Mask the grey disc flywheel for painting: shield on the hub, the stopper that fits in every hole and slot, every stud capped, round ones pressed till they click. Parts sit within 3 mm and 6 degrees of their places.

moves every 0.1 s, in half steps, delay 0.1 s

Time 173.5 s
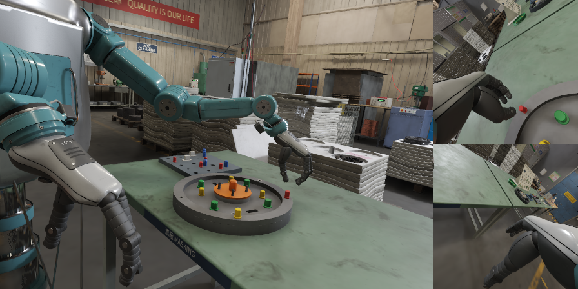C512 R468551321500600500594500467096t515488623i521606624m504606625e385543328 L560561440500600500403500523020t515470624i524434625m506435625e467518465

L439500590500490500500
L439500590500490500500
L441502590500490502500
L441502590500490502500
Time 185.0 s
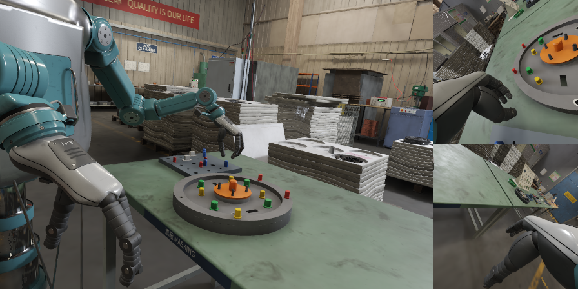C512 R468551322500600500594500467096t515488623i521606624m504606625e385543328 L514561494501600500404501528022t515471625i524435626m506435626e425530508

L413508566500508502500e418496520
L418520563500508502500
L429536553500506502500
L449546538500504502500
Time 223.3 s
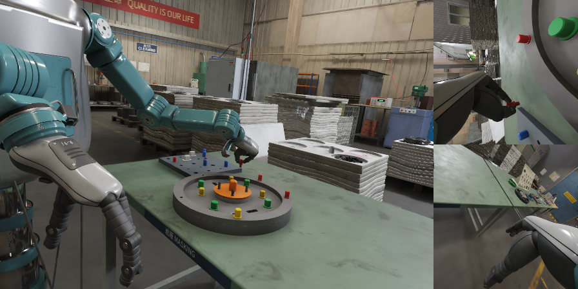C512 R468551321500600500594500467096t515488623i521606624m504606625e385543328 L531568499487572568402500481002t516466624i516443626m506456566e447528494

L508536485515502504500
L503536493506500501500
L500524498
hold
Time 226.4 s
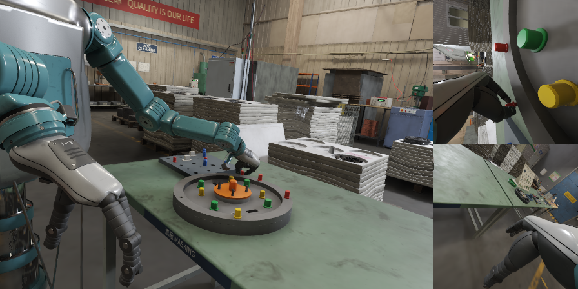C512 R468551321500600500594500467096t515488623i521606624m504606625e385543328 L533578496488576564402499482004t516468624i516441626m506456566e448530489

Lt499508500i499490500m500499503
Lt499505500m500499504
Lm500500502
Lm500500502
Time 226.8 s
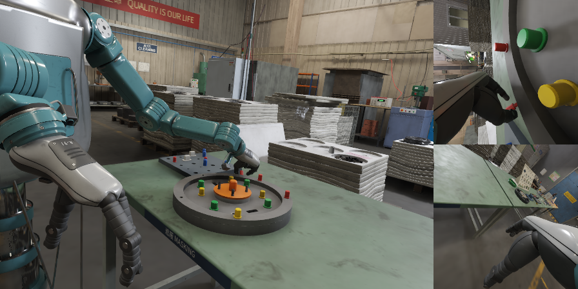C512 R468551321500600500594500467096t515488623i521606624m504606625e385543328 L533578496488576564402499482017t515475624i515432626m506455569e448530489

Lm500500502
Lm500500502
Lm500500502
L502494498
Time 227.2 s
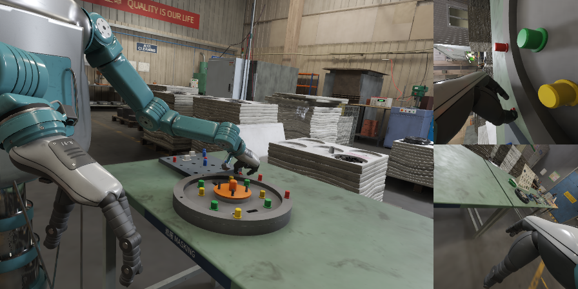C512 R468551321500600500594500467096t515488623i521606624m504606625e385543328 L533578496488576564402499482018t515476624i515430626m506455572e448530489

L503486491
L502472486m500501501
L503460479
L503446479m500501501
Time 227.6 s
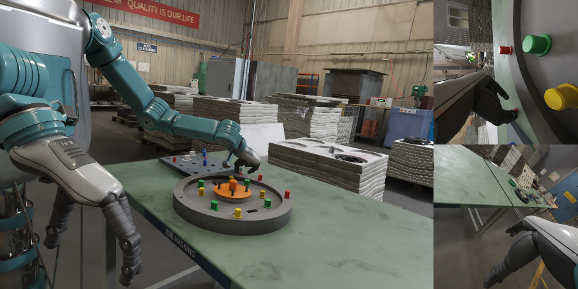C512 R468551321500600500594500467096t515488623i521606624m504606625e385543328 L533576495488576564402500482018t515476624i515430626m506456573e448530489

L503436481m500500501e515486506
L502446488
L501472494
hold
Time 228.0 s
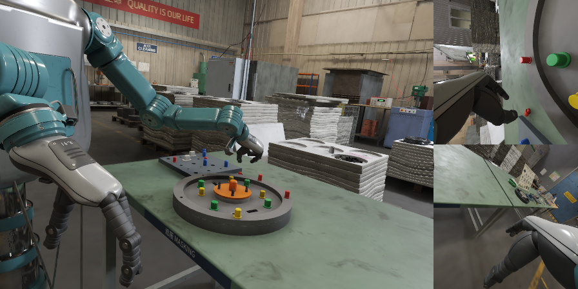C512 R468551321500600500594500467096t515488623i521606624m504606625e385543328 L534564491488576564402500482017t515476624i515430626m506456574e451528490

hold
L500500500
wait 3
L498500514490502498500t500499500i500502500
L496500527479504497500t500495499i500506499m500500499
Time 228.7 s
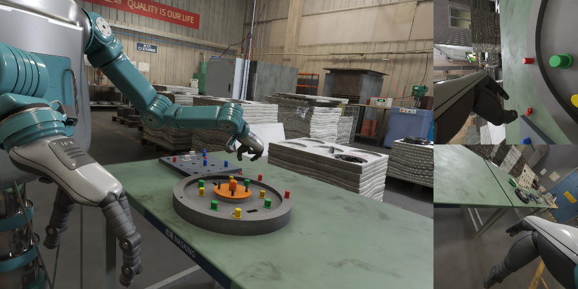C512 R468551321500600500594500467096t515488623i521606624m504606625e385543328 L533563491488576564402500483017t515476624i515430626m506456574e451528490

L495500537473506496500t500498500i500503500m500500501
L495502537471506496500t500498500i500503500m500500501
L493504537469506495500t500495499i501505499m500500499
L493506537467506495500t500501500i500501500m499500500
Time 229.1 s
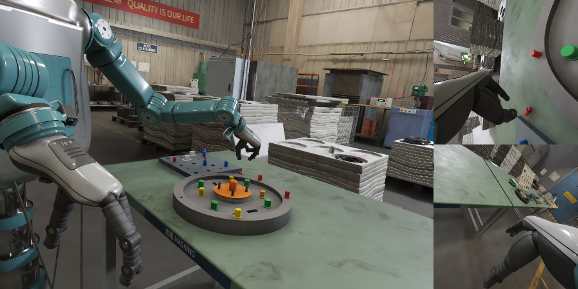C512 R468551321500600500594500467096t515488623i521606624m504606625e385543328 L533564498493587548401499486013t515473624i515434626m506456575e446527498

L495510535467506497500t500499500m499500500
L497514533467506497500m500500501
L497518531467506497500
L496522527467508497500
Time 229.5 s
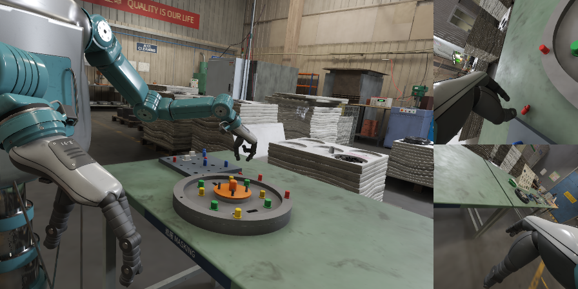C512 R468551321500600500594500467096t515488623i521606624m504606625e385543328 L532566504497596527400499491011t515471624i515435626m506456574e439525505

L495526523469508497500
L498530516469506499500
L500532510476504500500
L501530504486502498500
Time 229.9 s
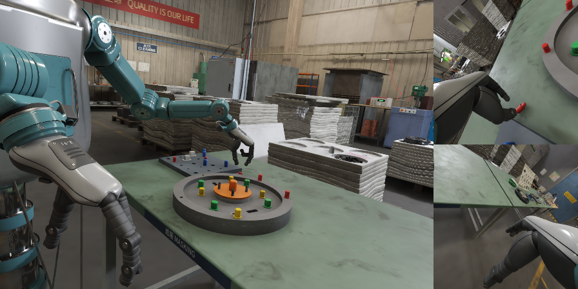C512 R468551321500600500594500467096t515488623i521606624m504606625e385543328 L531572507499600505400500496011t515471624i515435626m506456574e435525509

L498522500494500499500
hold
hold
hold
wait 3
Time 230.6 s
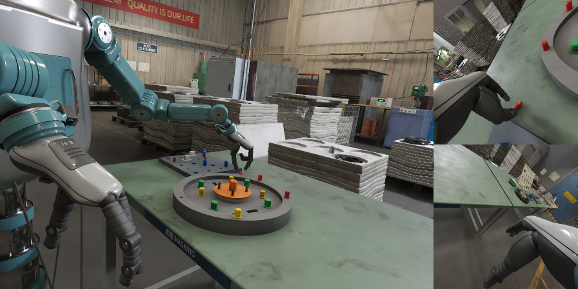C512 R468551321500600500594500467096t515488623i521606624m504606625e385543328 L531576507500600500400500496011t515471624i515435626m506456574e435525509

L500508500
L500516502
L500520502
L500520500
L500522500
